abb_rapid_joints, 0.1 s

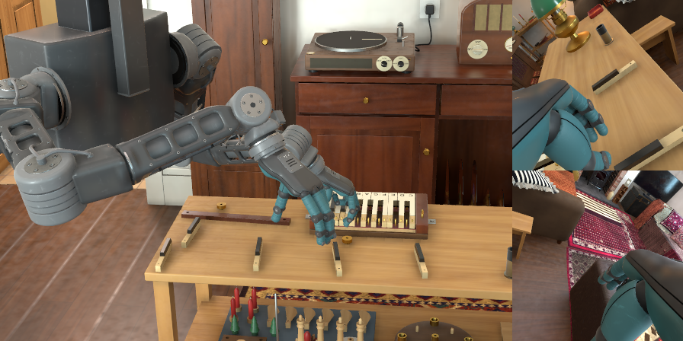R joints 82 31 -75 101 -129 87 -113, 587 -61 345, 0 0 -100, 100 0 0, 96, tips 15 -12 123, 21 106 124, 4 106 125, -13 107 122. L joints -32 13 16 135 -3 -75 37, 337 406 94, 1 1 -100, -78 -63 -1, 19, tips 14 -30 124, 24 -64 126, 7 -64 126, -10 -40 66. Torso joints 393. Base. Camera 1409 -1121 1019, -60 69 -39, 76 64 -4
T_ROB_R: MoveAbsJ [81.8,30.6,-75.4,101.4,-129.3,87.3,-113.4], vmax, fine, tool0;
T_ROB_R: g_MoveTo 96.0;
T_ROB_R: Set_thumb [14.9,-12.0,123.1];
T_ROB_R: Set_index [21.1,105.6,124.2];
T_ROB_R: Set_middle [4.0,106.3,125.3];
T_ROB_R: Set_ring [-12.5,106.7,121.6];
T_ROB_L: MoveAbsJ [-32.0,12.8,15.8,134.9,-2.7,-74.5,36.9], vmax, fine, tool0;
T_ROB_L: g_MoveTo 19.0;
T_ROB_L: Set_thumb [14.4,-30.2,124.0];
T_ROB_L: Set_index [23.7,-64.2,125.8];
T_ROB_L: Set_middle [6.6,-64.4,125.5];
T_ROB_L: Set_ring [-10.2,-40.4,65.9];
Set_torso [393.4];
Set_base [0.0,0.0,0.0];

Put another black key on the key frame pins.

T_ROB_R: MoveAbsJ [81.7,30.7,-75.4,101.5,-129.3,87.2,-113.3], vmax, fine, tool0;
T_ROB_L: MoveAbsJ [-27.8,13.1,7.3,131.2,-10.0,-76.3,43.6], vmax, fine, tool0;
T_ROB_L: g_MoveTo 18.7;
T_ROB_L: Set_thumb [14.6,-30.1,124.0];
T_ROB_L: Set_index [23.7,-64.1,125.9];
T_ROB_L: Set_middle [6.6,-64.5,125.5];
T_ROB_L: Set_ring [-10.2,-39.8,65.8];
